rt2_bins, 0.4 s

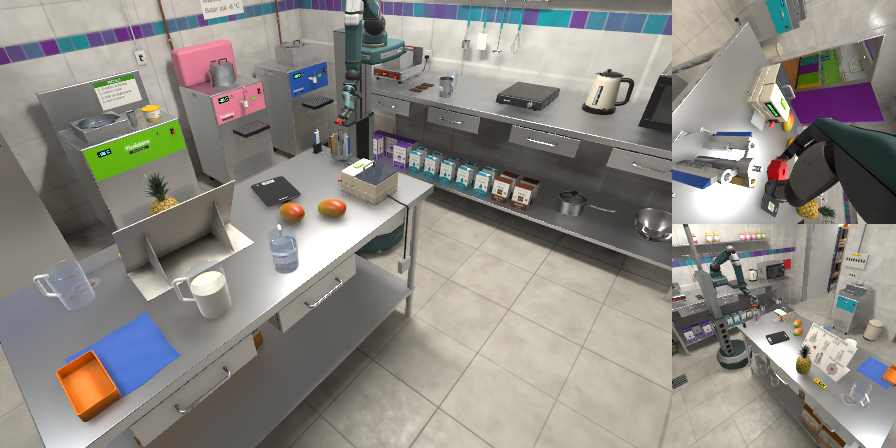R 234 -494 1114, -30 -50 -81, 86 -52 0, 15, tips 15 26 124, 16 66 125, 7 44 63. Base. Camera 1482 -1837 1823, -57 58 -59, 74 67 -5

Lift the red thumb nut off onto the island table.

0 126 126 130 128 128 127 255 128 128 128 128 128 128 128 128 128 128 128 128
